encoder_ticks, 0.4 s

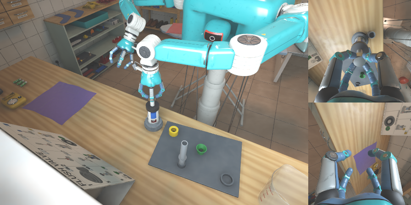R joints 60 72 -67 129 44 -71 114, 478 -278 198, 62 1 -79, 64 -58 50, 55, tips 0 -35 123, 35 0 123, 0 34 123, -34 0 123. L joints 87 18 -75 67 -92 87 -63, 502 8 184, 1 0 -100, -63 -78 -1, 25, tips 0 18 122, 19 0 122, 0 -20 122, -20 0 122. Torso joints 594. Camera 843 444 677, -45 -56 -69, -76 65 -3
2732,2871,1290,3513,2553,1240,3340,55,0,-35,123,35,0,123,0,34,123,-34,0,123,3037,2250,1198,2806,996,3038,1326,25,0,18,122,19,0,122,0,-20,122,-20,0,122,594

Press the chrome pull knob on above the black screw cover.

2732,2870,1290,3510,2554,1242,3338,55,0,-35,122,35,0,123,0,34,123,-34,0,123,3027,2244,1191,2798,989,3027,1322,10,0,-3,109,-10,0,103,-1,11,102,12,0,102,594
